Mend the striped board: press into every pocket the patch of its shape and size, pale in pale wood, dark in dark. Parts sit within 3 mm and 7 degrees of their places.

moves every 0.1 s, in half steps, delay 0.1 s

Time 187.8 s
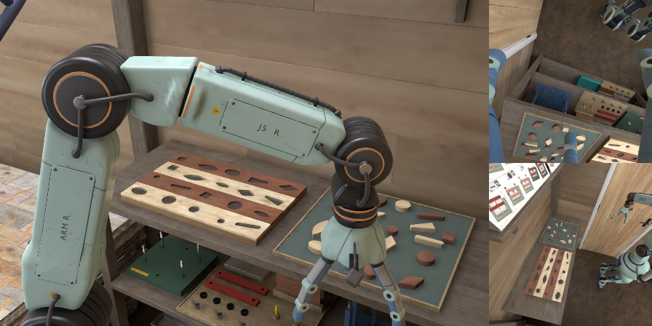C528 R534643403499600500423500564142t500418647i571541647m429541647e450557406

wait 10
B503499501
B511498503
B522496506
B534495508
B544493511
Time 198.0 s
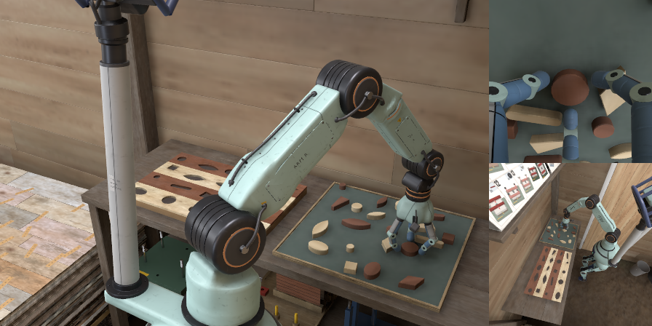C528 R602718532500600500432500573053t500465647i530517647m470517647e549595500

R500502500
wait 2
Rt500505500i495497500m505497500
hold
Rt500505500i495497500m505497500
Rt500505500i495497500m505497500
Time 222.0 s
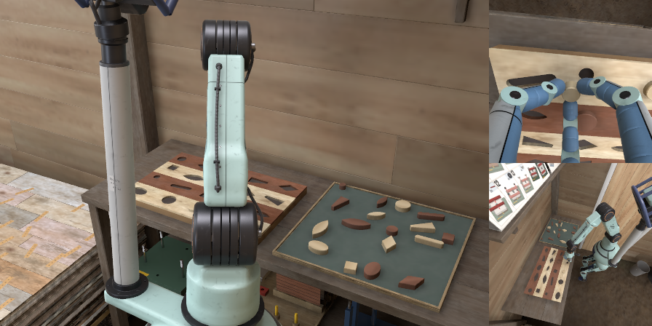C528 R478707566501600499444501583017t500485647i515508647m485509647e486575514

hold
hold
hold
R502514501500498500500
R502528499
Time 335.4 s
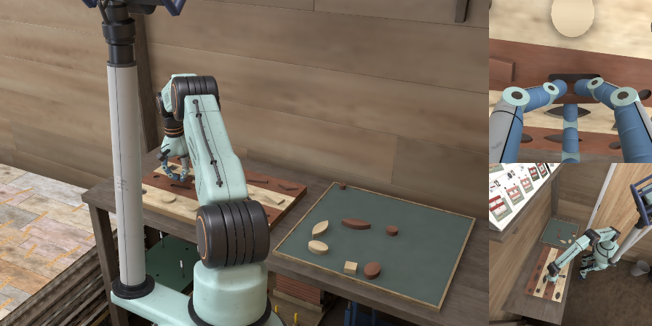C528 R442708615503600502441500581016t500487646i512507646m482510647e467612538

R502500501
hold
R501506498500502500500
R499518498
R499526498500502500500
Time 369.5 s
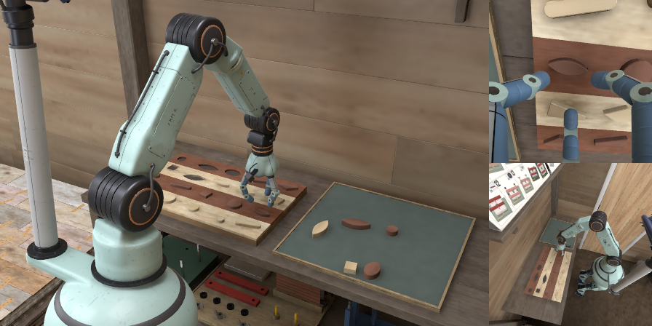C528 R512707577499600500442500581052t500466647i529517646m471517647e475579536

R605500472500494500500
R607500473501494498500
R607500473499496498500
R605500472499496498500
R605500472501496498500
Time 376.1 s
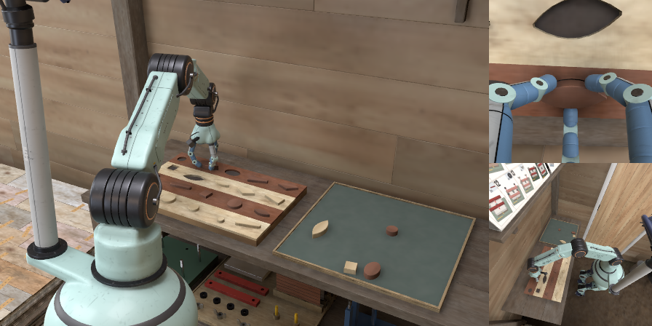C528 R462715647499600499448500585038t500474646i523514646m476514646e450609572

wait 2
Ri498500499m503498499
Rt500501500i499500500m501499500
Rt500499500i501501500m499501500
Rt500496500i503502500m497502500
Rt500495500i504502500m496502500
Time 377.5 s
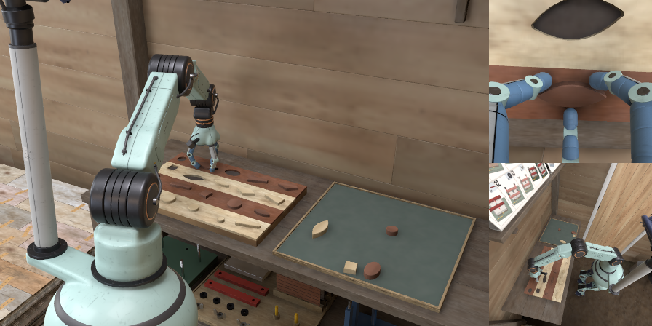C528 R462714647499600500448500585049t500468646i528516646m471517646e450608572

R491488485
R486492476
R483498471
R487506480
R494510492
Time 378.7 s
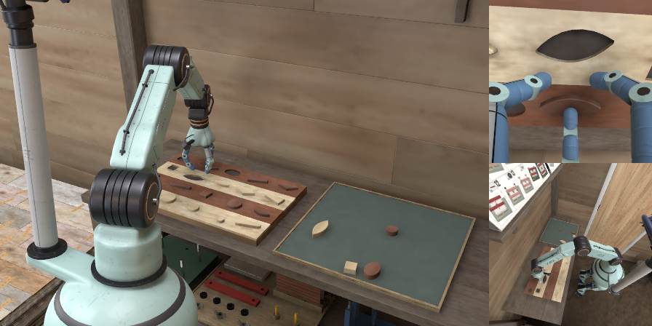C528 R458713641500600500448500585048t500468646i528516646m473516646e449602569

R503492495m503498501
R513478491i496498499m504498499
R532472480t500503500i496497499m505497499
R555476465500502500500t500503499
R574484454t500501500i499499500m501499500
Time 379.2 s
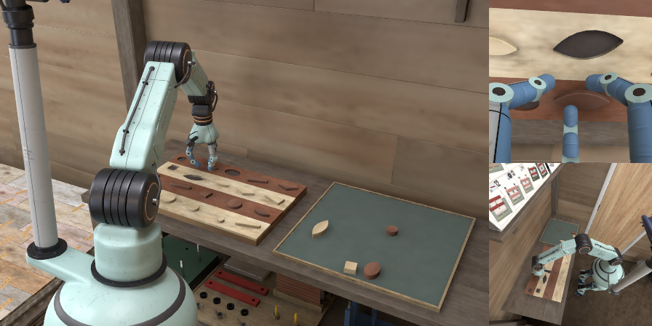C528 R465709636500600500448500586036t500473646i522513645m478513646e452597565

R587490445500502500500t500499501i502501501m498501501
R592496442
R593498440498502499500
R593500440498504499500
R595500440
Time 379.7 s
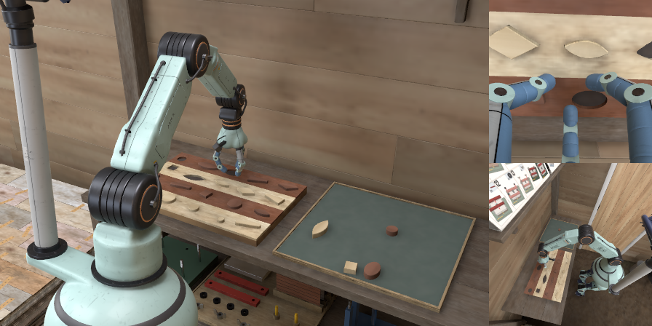C528 R490707621499600500450499587039t500472647i524514646m476514646e464591557

R592500442
R595500440498502499500
R595500440
R593500440501502498500
R593500440501502498500
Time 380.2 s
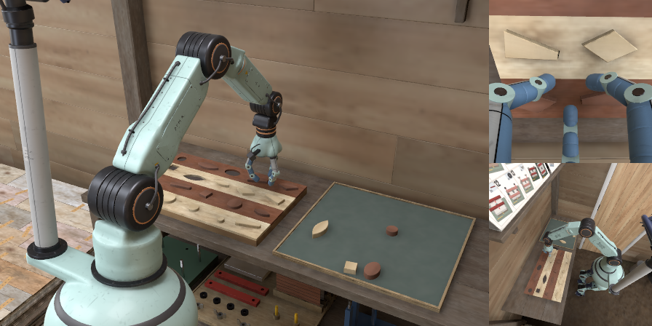C528 R515707605499600500451500587040t500472647i524514646m476514646e476590549

R595500440
R592500442498502499500
R592500442498504499500
R595500440
R595500440
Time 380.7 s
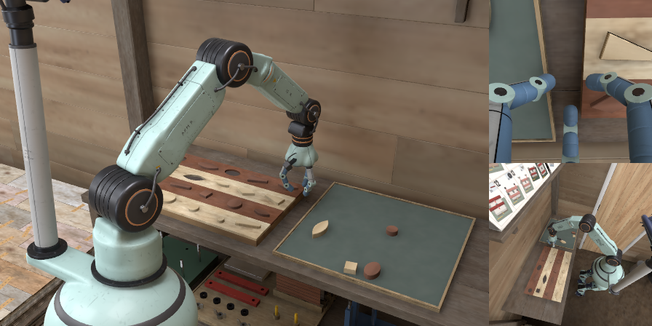C528 R541707588499600500454500589040t500472647i524514646m476514646e488594542

R593502440501502498500
R590500441
R593500440499502498500
R592500442498502499500
R592500442
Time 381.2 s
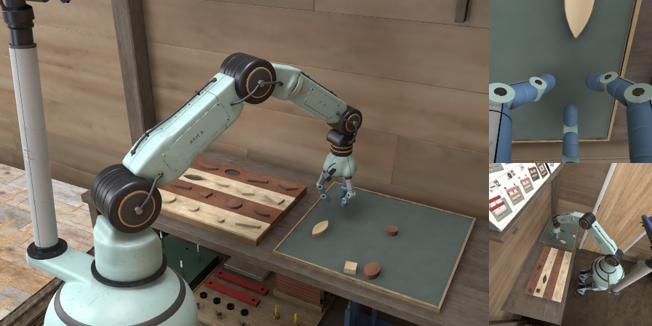C528 R566707572499600500455500589040t500472647i524514646m476514646e501602534

R595500440501502498500
R595500438501504498500
R593502440
R577512450
R560524462499502498500
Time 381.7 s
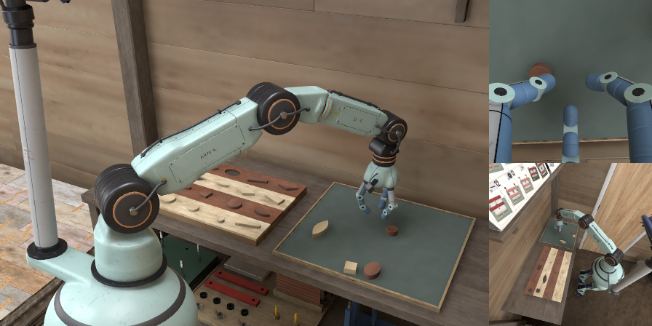C528 R590708557499600500456500590040t500472647i524514646m476514646e514619525

R540530475
R520532487
R510534494
R502534499
R500526500
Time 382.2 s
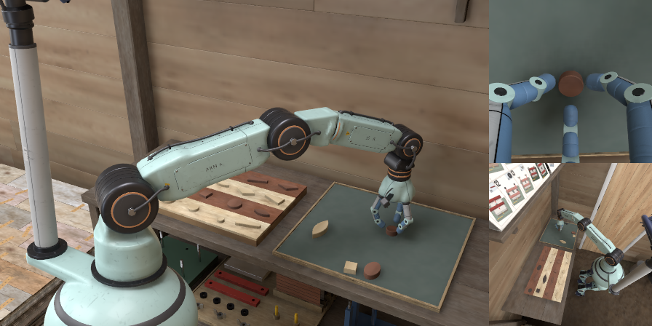C528 R596717553500600499457500590040t500472647i524514646m476514646e518630524

R499516502
hold
R500502500
hold
hold
Rt500506500i496498500m504498500
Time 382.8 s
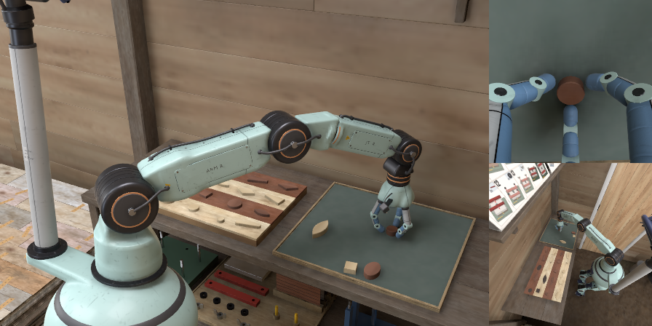C528 R596719553500600499457501590040t500472647i524514646m476514646e518631524

hold
Rt500506500i496498500m504498500
Rt500505500i496498500m504498500
Ri496498500m504497500
Rt500503499i498498499m502498499
R500498500t500504498i496497498m504497498
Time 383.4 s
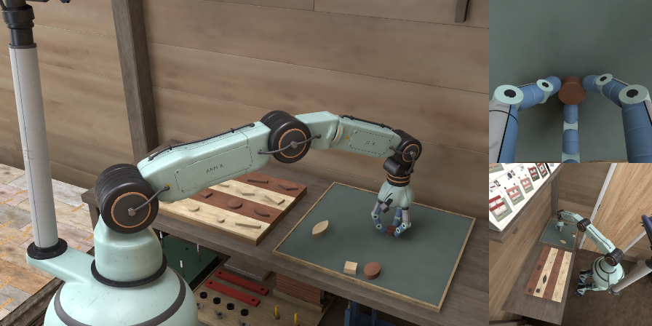C528 R596719553500600499457501590029t500479648i520512647m480512647e518631524

R500484500
R498468501m504498498
R485460510
R470458521
R451464537
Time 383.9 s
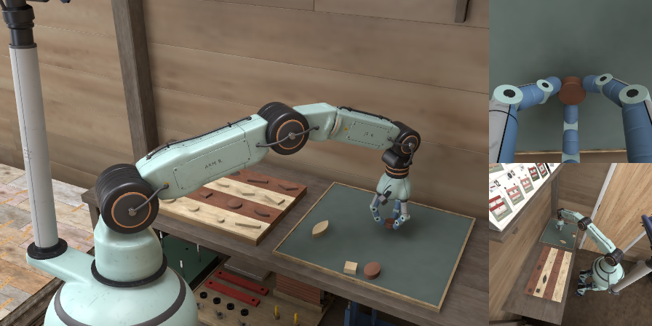C528 R593711555500600499457501590028t500480647i520512647m481512646e515622525

R433476548
R419488557
R408494565499498502500
R405498568
R405500568
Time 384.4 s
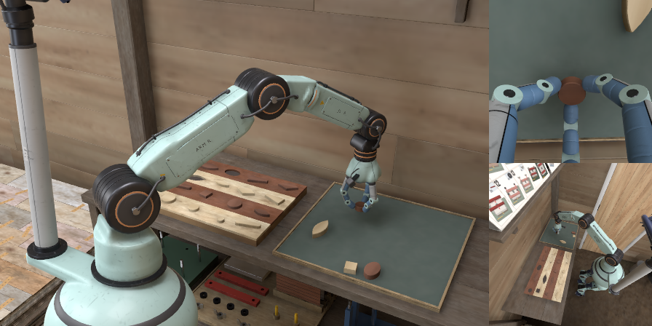C528 R571707571500600499456501590028t500480647i520512647m481512646e503605533

R405500568
R407500568502498501500
R408500566
R408500565
R406500566499498502500
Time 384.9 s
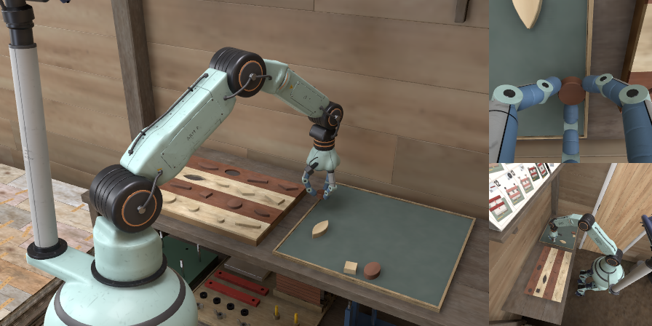C528 R545708589500600500456501590028t500480647i520512647m481512646e490596542

R408500565
R408500566
R408500566
R408500565500498500500
R408500566
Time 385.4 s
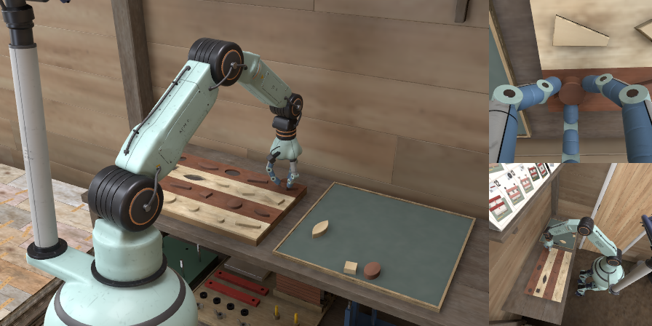C528 R520708607501600499454501589028t500480647i520512647m481512646e478594551

R408500566
R408500565
R408500565501498502500
R408500566
R408500566
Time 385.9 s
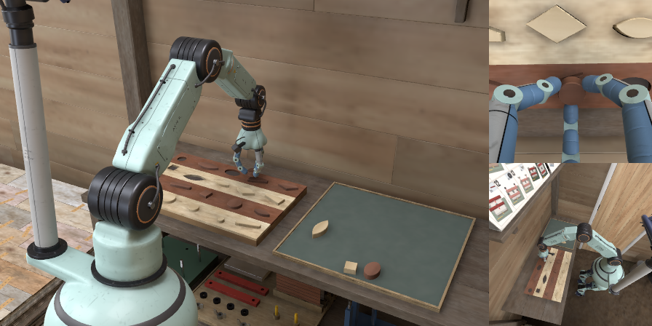C528 R495707625500600499454501589028t500480647i520512647m481512646e466596559

R406500566500498500500
R406500566i495498498
R408500565
R408502565
R408500565
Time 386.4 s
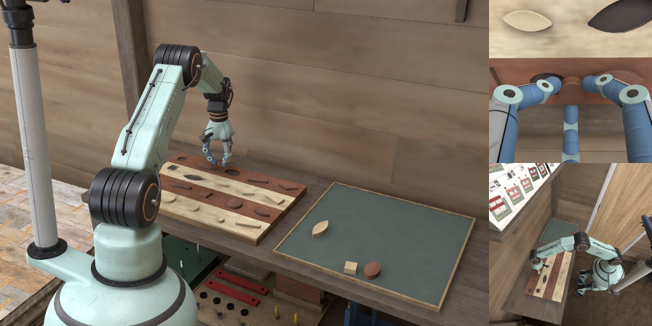C528 R467708645501600499453501588028t500480647i520512647m480512646e453603569

R406500566502498501500
R408500565
R408500565499498502500
R413500564
R428502551
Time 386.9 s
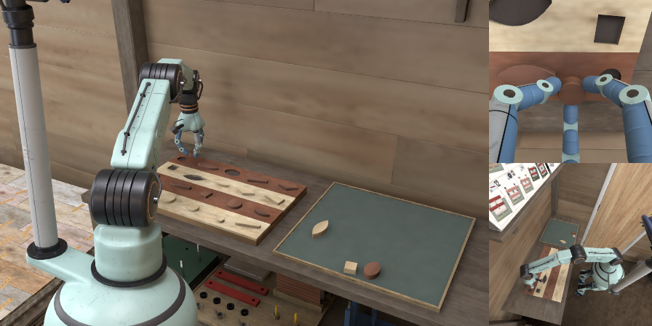C528 R445707660500600498452502588028t500480647i520512647m480512646e441620578

R449502536502498501500
R474500518
hold
hold
hold
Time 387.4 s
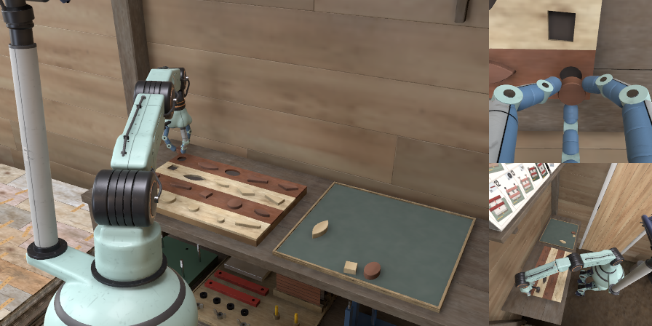C528 R438708665500600499451501587028t500480647i520512647m480512646e437629580

R502512501
R502526499
R502528499
R500524500
R500520500
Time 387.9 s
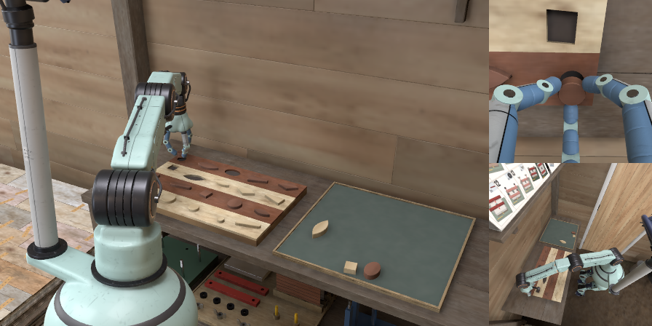C528 R438713665500600499451501587028t500480647i520512647m480512646e437631581

R500514500
R500508500
R500506500
hold
R500504500
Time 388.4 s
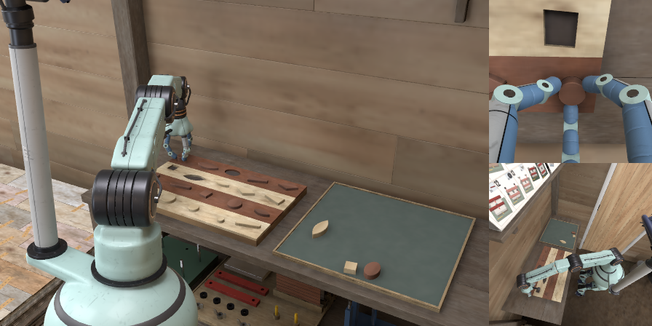C528 R438715665500600499451501587028t500480647i520512647m480512646e437632581

hold
hold
Rt500501499i498498499m502499499
Rt500499500i500499500m501500500
Rt500498500i502501500m498501500
Rt500496500i504502500m496502500
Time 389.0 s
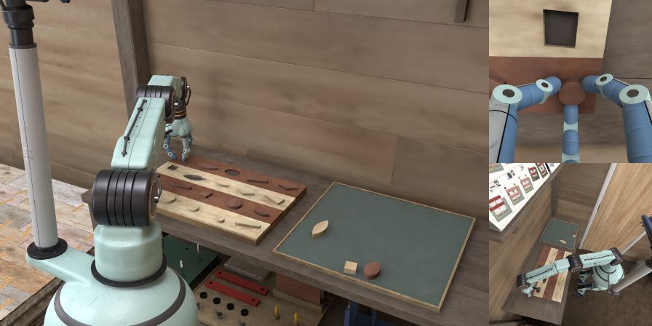C528 R438715665500600499451501587030t500479647i520512647m480512646e437632581

Rt500493500i505503500m495503500
Rt500492500i505503500m497502500
Rt500494500i505503500
hold
R500496500i502501500
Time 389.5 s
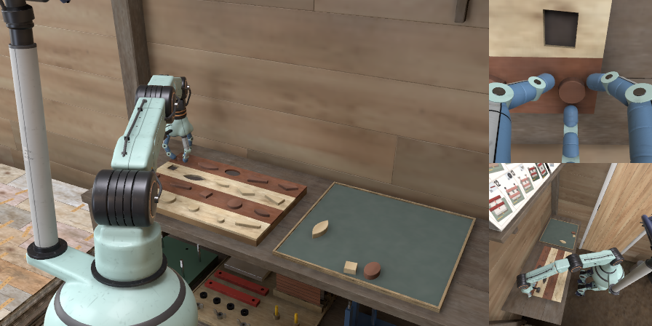C528 R438715665500600499451501587043t500470647i526515646m476514646e437632581

R500486500t500504499i495497499m504497499
R499482498t500505499
R494484490
R486492482t500501500i500499500m500500501
R480496474t500498501i502501501m497502501
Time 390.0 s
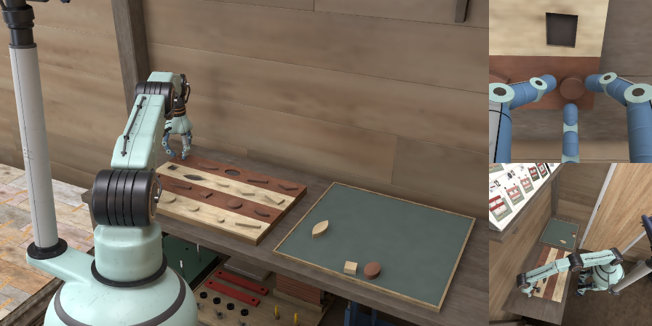C528 R438712663500600499451501587035t500474646i522513645m479512646e436626580

R482502474
R490508485
R497510495
R500508500
hold
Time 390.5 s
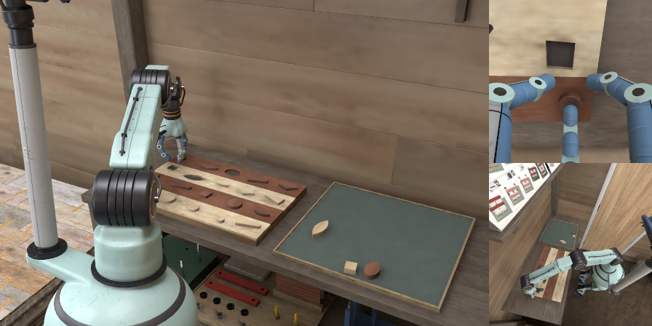C528 R434713659500600499451501587039t500472647i524514646m477513646e435620578

R501506498
Rm499501501
hold
Rm498501501
R503498497t500497500i502501500m495502501
R506484493
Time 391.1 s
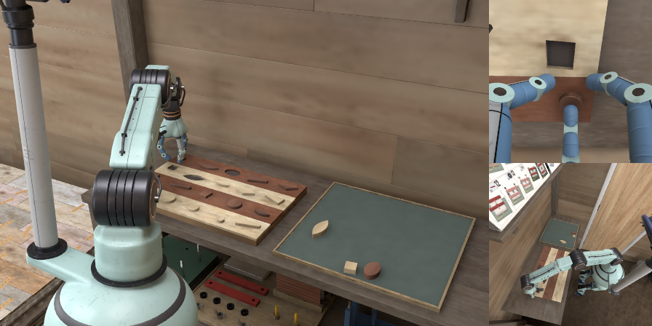C528 R435713659500600500451501587040t500472647i524514646m477514646e436619578

R518474480t500498500
R533472461m499500500
R551478441500502500500m501500500
R568486425
R575494414
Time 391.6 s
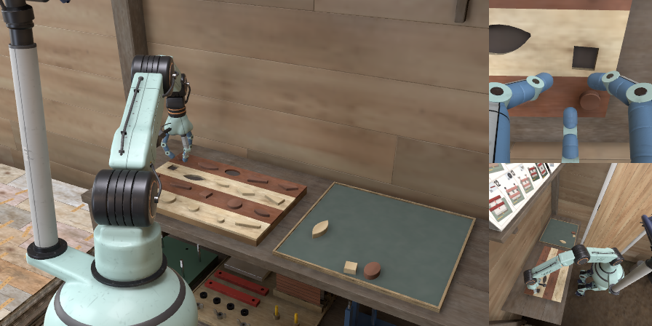C528 R443708649500600500452500588045t500469647i526515646m473515647e442603571

R577498413498502499500
R575498412
R575498414
R574500416498502499500
R575502414
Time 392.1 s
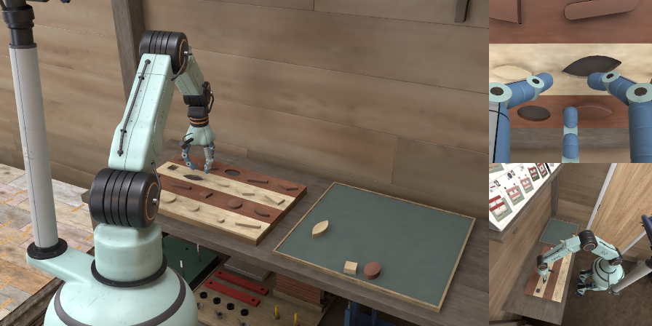C528 R464707626500600500452500588045t500469647i526515646m473515647e452588558

R575500414
R575500414
R574500416500502500500
R577500415
R577500413498502499500
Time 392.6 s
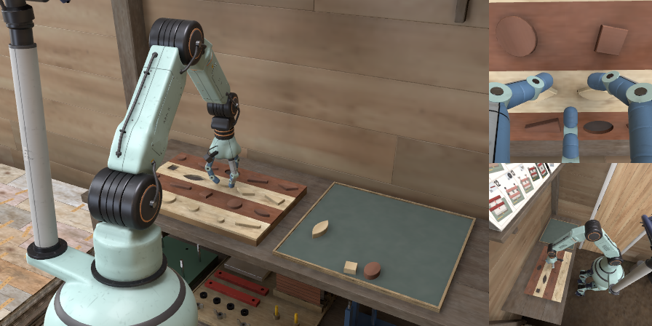C528 R484707602500600500454500589045t500469647i526515646m473515647e462580547

R575500414
R574500416
R575500414498502499500
R573500414
R575500414
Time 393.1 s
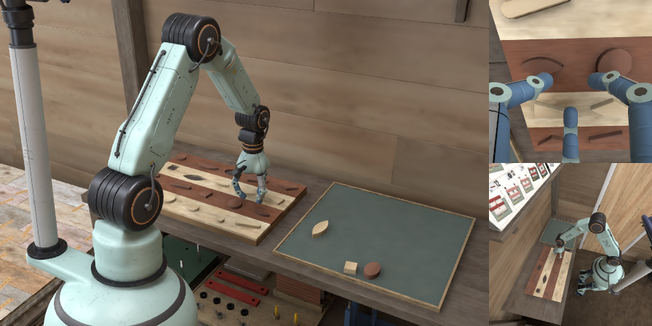C528 R504707579499600500455500589045t500469647i526515646m473515647e471576536

R575500412499502498500
R575500414
R574500416
R577500413
R575500414500502500500
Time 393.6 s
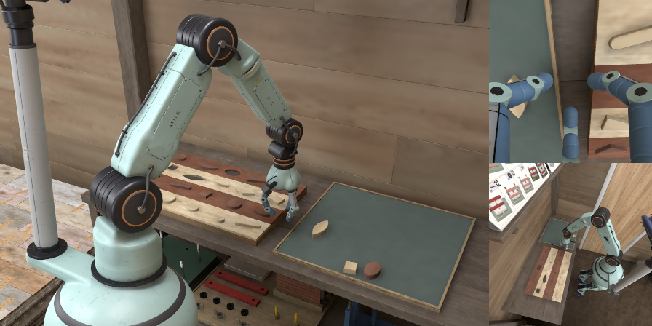C528 R525707556500600500456500590045t500469647i526515646m474515647e481576526

R575500414
R574500416
R575500414498502499500
R572500416
R575500414
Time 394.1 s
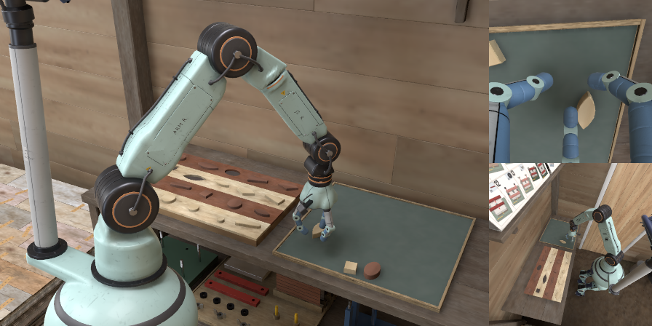C528 R545707532499600500457499590045t500469647i526515646m474515647e492579515

R566506422
R556516436499502498500
R541526455
R523530475
R509532488
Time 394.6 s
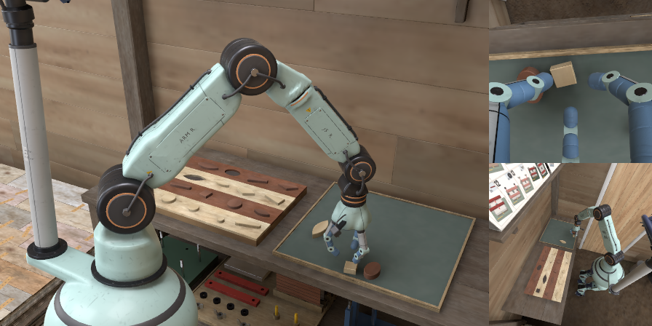C528 R560711515499600500458499591045t500469647i526515646m474515647e501586508

R503534497
R500530500
R500520500
R500512500
hold
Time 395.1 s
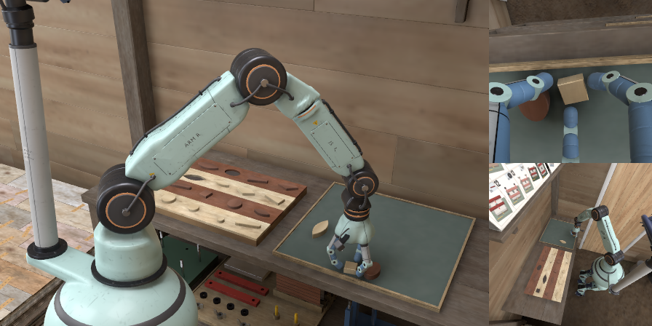C528 R560718514499600500458500591045t500469647i526515646m474515647e504590508

hold
hold
Rt500505500i496498500m504497500
hold
Rt500505500i496498500m505497500
Rt500505500i496498500m505498500
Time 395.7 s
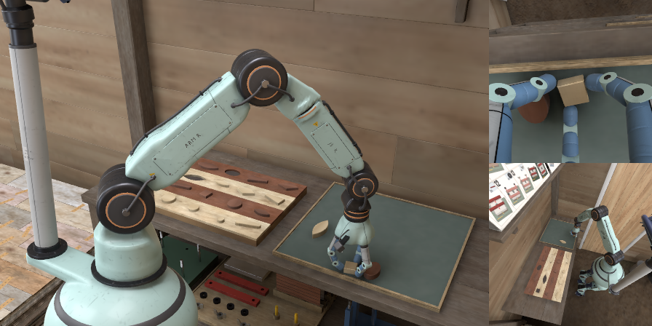C528 R560719514500600500458500591036t500474647i523513646m477513647e504590508

Rt500505500i496498500m505498500
Rt500501499i499499499m502499499
Rt500503498i496497498m504497498
hold
R500492500
R500476500
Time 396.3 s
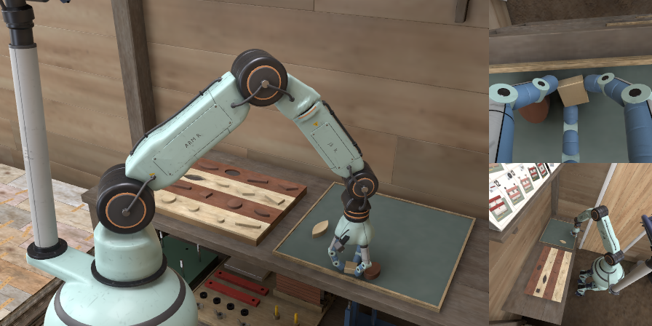C528 R560719514500600500458500591033t500476646i522512646m479512647e504590508

R492462506
R481458518499502502500
R468462535499504502500
R453470552500504500500
R437482564500504500500
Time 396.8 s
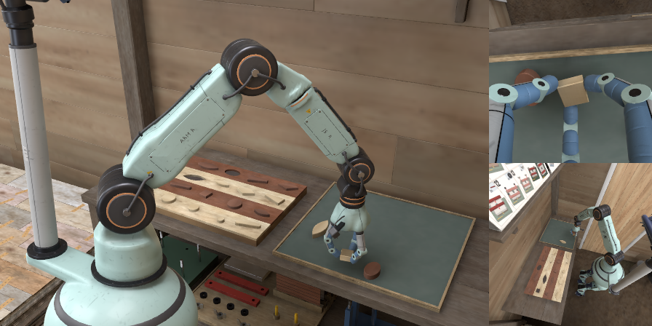C528 R555709519499600500460500592033t500476646i522512646m479512647e496582511

R429492574500504500500
R426500577500504500500
R427500580501504502500
R425500581501504502500
R423500581502504501500
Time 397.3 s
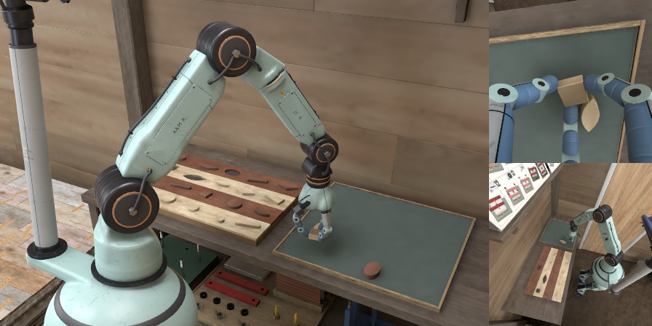C528 R536707540500600499463500593033t500476646i522512646m479512647e485576521

R423500579502506501500
R426500577
R427500580499504502500
R427500580499504502500
R425500579502504501500
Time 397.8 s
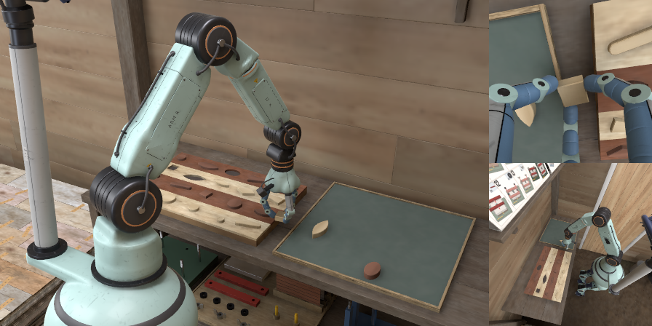C528 R514707564500600499468501595033t500476646i522512646m479512647e474575531

R423500579502504501500
R423500579501504502500
R425500579501504502500
R427500580502504501500
R425500581502506501500
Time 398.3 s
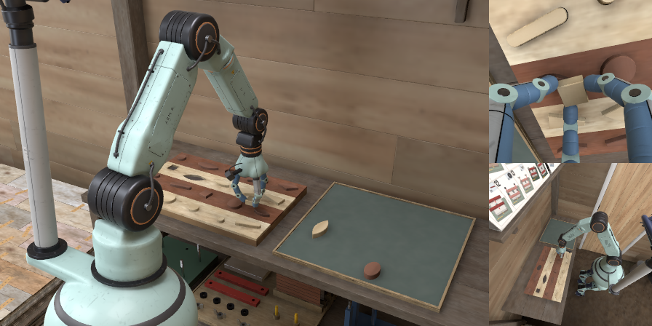C528 R495707583500600499471501596033t500476646i522512646m479512647e465576540

R426500577
R426500577501504502500
R426500577501504502500
R423500581500504500500
R425500581500504500500
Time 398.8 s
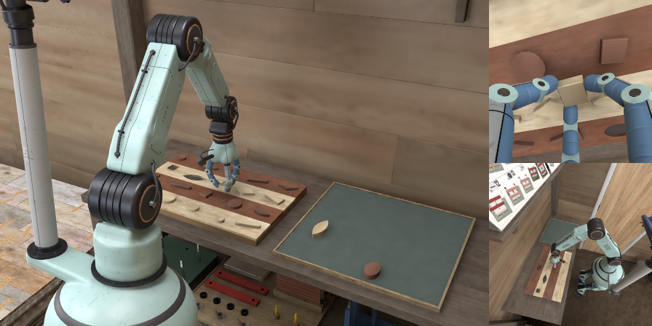C528 R475707605500600499475501597033t500476646i522512646m479512647e455581551

R426500577502504501500
R426500577502504501500
R423500579501504502500
R425500581501504502500
R425500581502504501500
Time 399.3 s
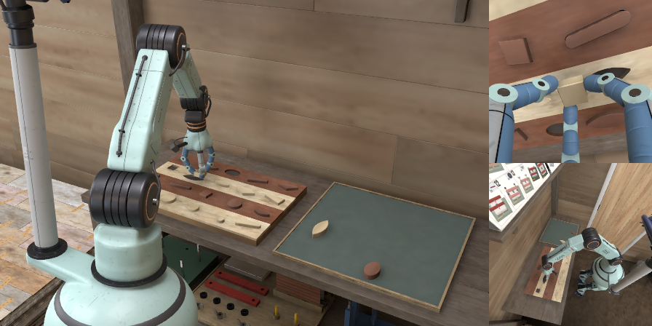C528 R454707626500600499479501598033t500476646i522512646m479512647e446590561

R426500577502504501500
R423500579502504501500
R434500567500504500500
R451502553500504500500
R471502532
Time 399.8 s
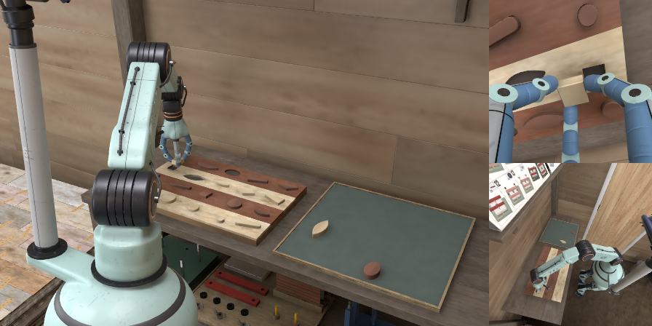C528 R435707646501600499483502599033t500476646i522512646m479512647e436604571

R489500511
hold
Rm503496498
hold
R499508502502502501500
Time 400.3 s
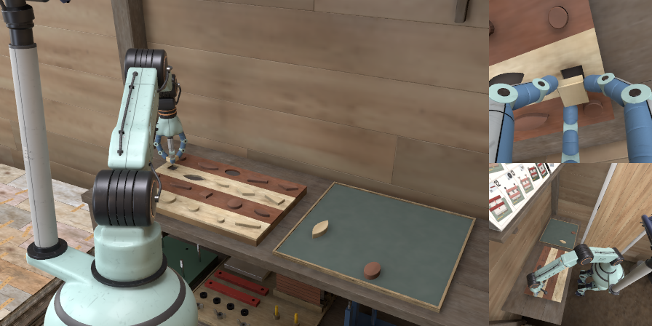C528 R433707649500600499484501599033t500476646i521512646m479512646e435605572

R499520502
R499528502500502500500
R500526500
R500520500
R500516500m504498499
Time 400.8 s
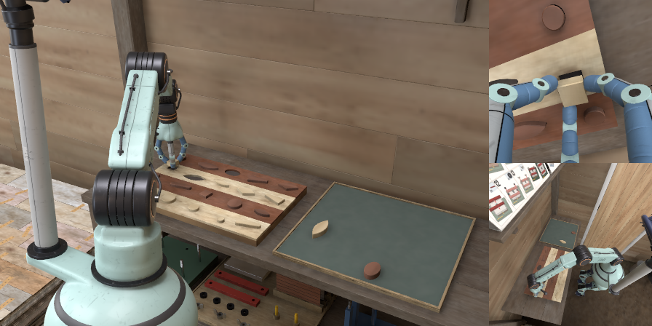C528 R432713649500600499485501599033t500475646i521512646m479511646e435608573

R500512500
R500508500
R500504500
R500502500
hold
